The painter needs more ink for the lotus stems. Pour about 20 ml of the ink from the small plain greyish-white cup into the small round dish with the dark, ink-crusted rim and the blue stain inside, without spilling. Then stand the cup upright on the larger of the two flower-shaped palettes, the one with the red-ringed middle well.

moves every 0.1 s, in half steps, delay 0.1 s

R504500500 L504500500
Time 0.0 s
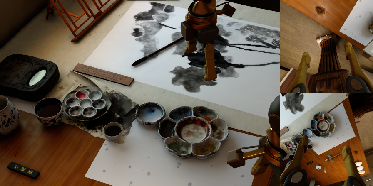C544 R526687468500600500533499405100e591589452 L551689373500600500467500595100e600627314

R501498502500502500500
R499498503497508499500
R493498503495518498500
R486498503492528497500 L504498500
R476500505487542494500
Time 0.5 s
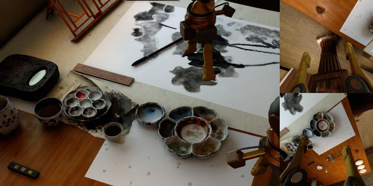C544 R525687468501600497526497403100e590590452 L551689373500600500467500595100e600627314

R468504506484554493500
R460506507482564492500
R457510506479570491500
R455512506479574491500
R455516506477574490500
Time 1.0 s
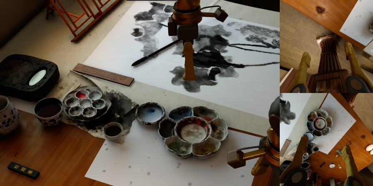C544 R517689469503599485485485402100e582596455 L551689373500600500467500595100e600627314

R453518507477574490500
R453522507477574490500
R453524507477574490500
R453528507477574490500
R453532507477574490500
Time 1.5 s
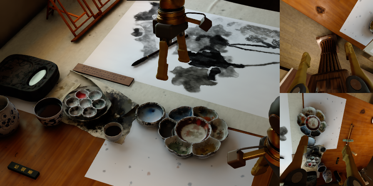C544 R508693470499595469440475424100e574605461 L551689373500600500467500595100e600627314

R453534507476574492500
R453538505476574492500
R453540505474574493500e450576515
R452544508473574491500
R452548508471574492500
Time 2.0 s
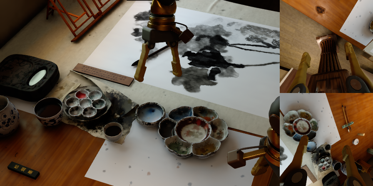C544 R498701471487589457411470466100e568613466 L551689373500600500467500595100e600627314

R452550508471574492500
R452554510471574492500
R450558510469572493500
R450562510470572494500
R450564510468572495500
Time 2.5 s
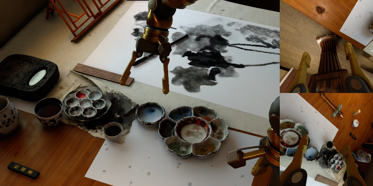C544 R488712473469582451405474517100e564624471 L551689373500600500467500595100e600627314

R450566510466572496500
R452570510466572496500
R451574512465572498500
R453576512465570498500e472598506
R456576513466566500500e472604500
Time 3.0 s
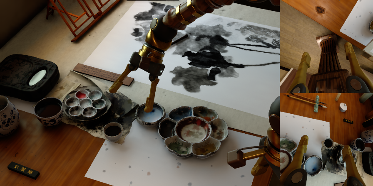C544 R477726474449572453423487563100e561636477 L551689373500600500467500595100e600627314

R462568513470558501500
R470560511475548501500
R478546509481538501500
R487532505486526503500
R493518503493518503500
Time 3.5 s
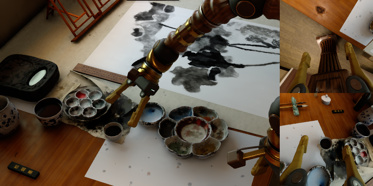C544 R470737476435564459447499584100e559647479 L551689373500600500467500595100e600627314

hold
R505502502498504501500
R507498502
hold
hold
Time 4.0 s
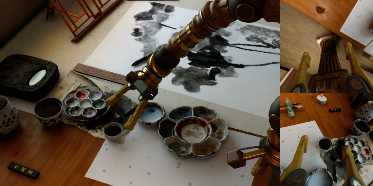C544 R470739477433563461450501587100e559649479 L551689373500600500467500595100e600627314

hold
hold
hold
R509494501
hold
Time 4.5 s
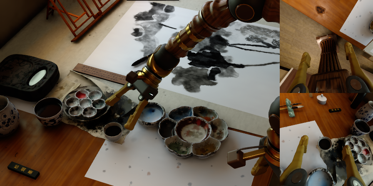C544 R470739477433563461450501586100e559649479 L551689373500600500467500595100e600627314

hold
R507496502
hold
hold
R502500499
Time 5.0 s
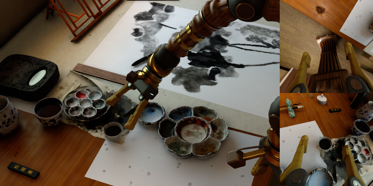C544 R470738476433563461450501586100e559648480 L551689373500600500467500595100e600627314

R497504497500500500491
R489514494
R481524490501500502481
R478534487
R480542486503502501497
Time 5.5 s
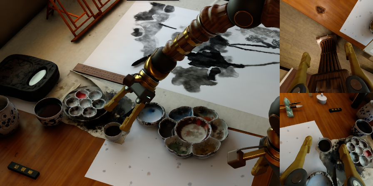C544 R466742475433563461449500586079e558654477 L551689373500600500467500595100e600627314

R484544487
R489542489
R495532493
R500522496
hold
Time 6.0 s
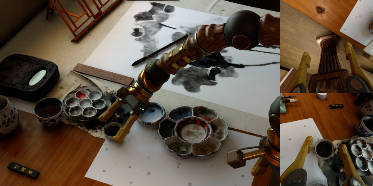C544 R462750473433563461450500587078e557666474 L551689373500600500467500595100e600627314

hold
R511496500
R513496501500500500466
hold
hold
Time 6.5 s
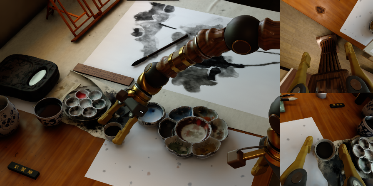C544 R462751473433563461450500587064e557667473 L551689373500600500467500595100e600627314

R511494502
hold
hold
hold
hold
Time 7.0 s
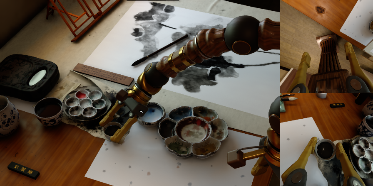C544 R462751473433563461450500586054e557668473 L551689373500600500467500595100e600627314

hold
R511488502
R511480502
R511464502
R511450502501500502500
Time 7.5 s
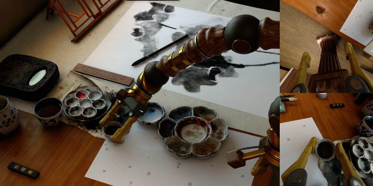C544 R462750473433563461450500586054e557666474 L551689373500600500467500595100e600627314

R515440505499496503500
R523440510499492503500
R536450521499482503500
R550462530501476502500
R564476539501470502500
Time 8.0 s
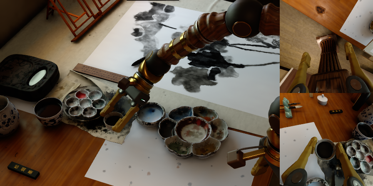C544 R465741475435562456444500583054e558656477 L551689373500600500467500595100e600627314

R576486548501468502500
R583496554500470500500e510530526
R582502558500476500500e509530524
R576504552500482500500
R564506544500488500500
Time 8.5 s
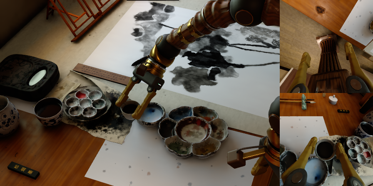C544 R479740484444562445430499572054e562655485 L551689373500600500467500595100e600627314

R549504533
R536500521
R522498513
hold
hold
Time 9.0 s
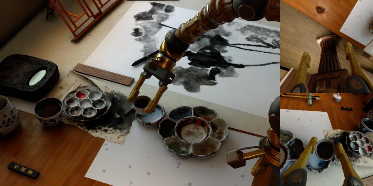C544 R485741489445562444428499569054e564655489 L551689373500600500467500595100e600627314

R507496502
hold
hold
hold
hold
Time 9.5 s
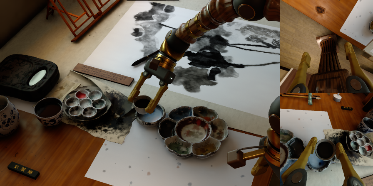C544 R485741489445562444428499569054e564655489 L551689373500600500467500595100e600627314

hold
hold
R507496502504500499500
R510496503507500495500
R516498507513500489500
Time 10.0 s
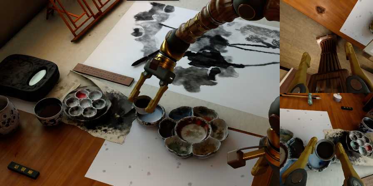C544 R485742489446563444428499569054e564654489 L551689373500600500467500595100e600627314

R527500513519500482500
R536504521524500478500
R545506528527500477500
R548506529529500474500
R545506528529500474500
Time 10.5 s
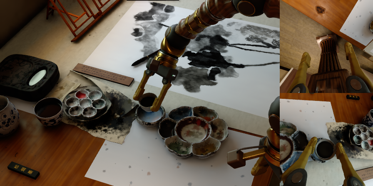C544 R491743493455577454428499569054e562648485 L551689373500600500467500595100e600627314

R533504519527500475500
R522502513526500477500
R513500506524500480500
R508500503523500481500
R505500502523500481500
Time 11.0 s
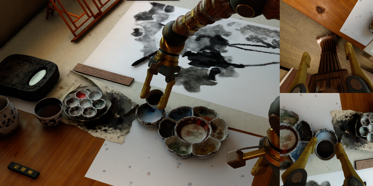C544 R495744495468589468428499569054e559644477 L551689373500600500467500595100e600627314

R504500500521500481500
R504500500521500483500
R504500500521500483500
R504500500521500483500
R504500500521500481500
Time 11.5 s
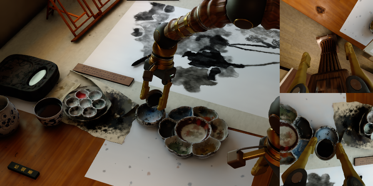C544 R495745495480596480427499569054e556646468 L551689373500600500467500595100e600627314

R506500498521500481500
R506500498521500483500
R506502498521500483500
R504502499520500484500
R506500500518502485500
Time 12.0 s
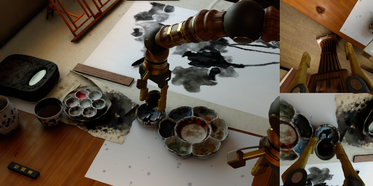C544 R495746495492599493427498569054e553650460 L551689373500600500467500595100e600627314

R506500498515502488500
R506498500
hold
hold
hold
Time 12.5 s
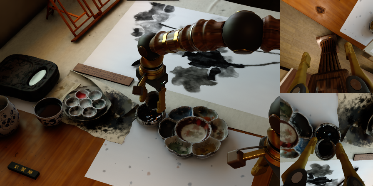C544 R495746495497600500428498569054e553653457 L551689373500600500467500595100e600627314

hold
hold
R504494500497498503500
R505492502492498507500
R505490502484498515500
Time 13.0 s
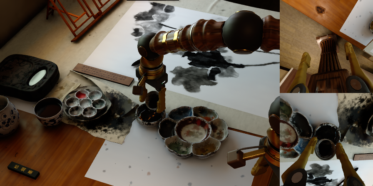C544 R494746495496600499427498568054e553653457 L551689373500600500467500595100e600627314

R508490503476500522500
R507490502468500527500
R506488504463500531500e514496563
R505488502462500534500
R505488502461500537500
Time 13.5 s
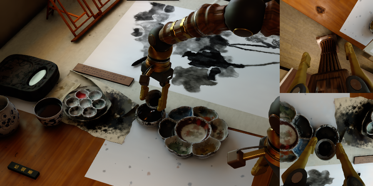C544 R495745495480596480427499568054e556646468 L551689373500600500467500595100e600627314

R504490500461500537500
R506490500461500537500
R507488497460498535500
R512488493460498535500
R517486489462496534500
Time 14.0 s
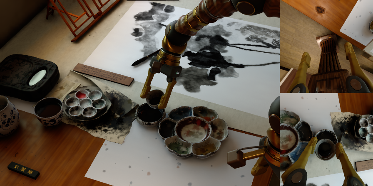C544 R495744495459580457427500568054e562646485 L551689373500600500467500595100e600627314

R524486484465494531500
R525486482471494526500
R528488478477494519500
R534488472485494512500
R544490464493492505500e496492491
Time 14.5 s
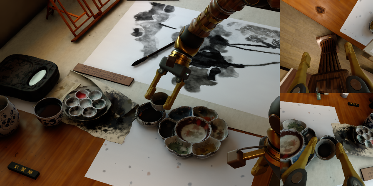C544 R499742491449563442425500566054e568648495 L551689373500600500467500595100e600627314

R560490451499490503500e492478486
R575490439500488500500
R589492429500486500500
R593494425500484500500
R587498430500484500500
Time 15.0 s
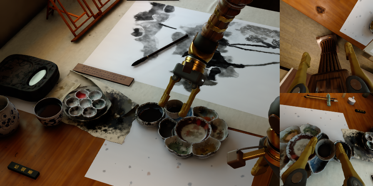C544 R512741479452562438420499560054e571640496 L551689373500600500467500595100e600627314

R576500441499484498500
R558502456499488498500
R540504472499490498500
R524502484
R514500492
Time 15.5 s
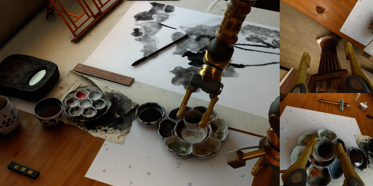C544 R522742471458562434416500554054e572637496 L551689373500600500467500595100e600627314

hold
hold
hold
hold
hold
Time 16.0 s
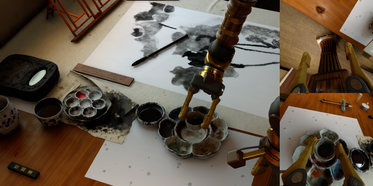C544 R522742470458562434416500554054e572637496 L551689373500600500467500595100e600627314

hold
R503496503
hold
hold
R501500504
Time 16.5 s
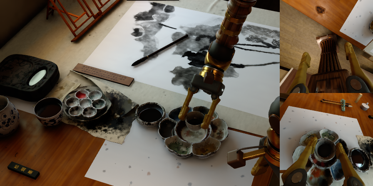C544 R522742470458562434416500554054e572637496 L551689373500600500467500595100e600627314

R500508506
R498520507e476534481
R498528507
R500530504
R501526504503500501500
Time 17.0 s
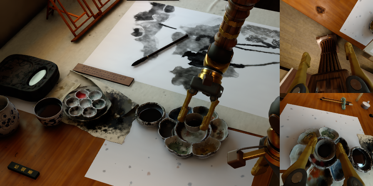C544 R522746471458562434415500553054e571641496 L551689373500600500467500595100e600627314

R503520503
R503514503
hold
hold
hold
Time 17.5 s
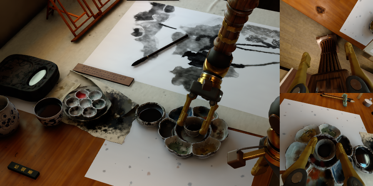C544 R521750471458562434415499553054e571643497 L551689373500600500467500595100e600627314

hold
R503498501500500500515
hold
hold
hold
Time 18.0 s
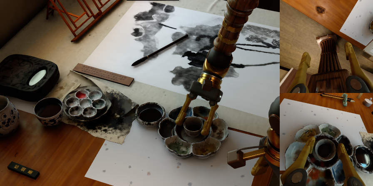C544 R521750471458562434415500553069e570644497 L551689373500600500467500595100e600627314

R504492500
R504488500
R506476504500500500509
R507464506
R510448515500500500526
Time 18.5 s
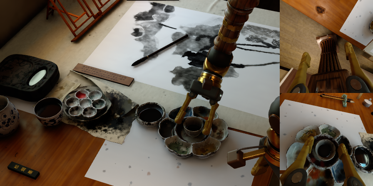C544 R522747472458562434416500554078e571641497 L551689373500600500467500595100e600627314

R516432524
R524424534500500500512
R530422544
R533430547
R532440545e505466485
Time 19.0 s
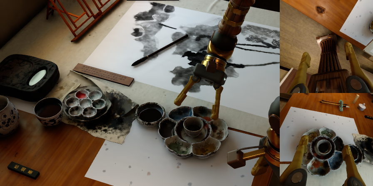C544 R525735478458563434416500554100e575630497 L551689373500600500467500595100e600627314

R527454537e499480485
R522468528
R514480518
hold
hold
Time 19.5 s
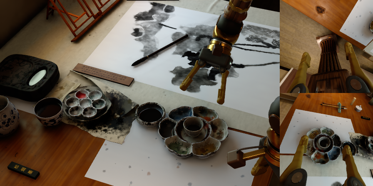C544 R529729483458563434416500554100e577625496 L551689373500600500467500595100e600627314

hold
hold
hold
hold
hold
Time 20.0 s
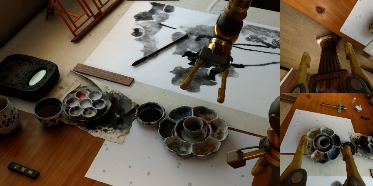C544 R529728483458562434416500554100e577625496 L551689373500600500467500595100e600627314

hold
hold
hold
hold
hold
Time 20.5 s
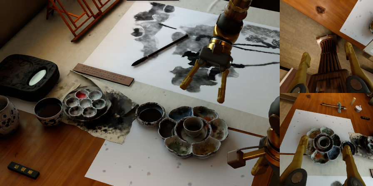C544 R529728483458562434416500554100e577625496 L551689373500600500467500595100e600627314

hold
hold
hold
hold
hold
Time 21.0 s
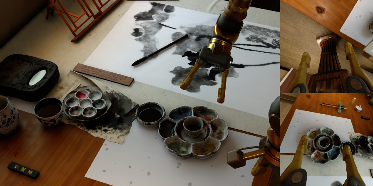C544 R529728483458562434416500554100e577625496 L551689373500600500467500595100e600627314

done
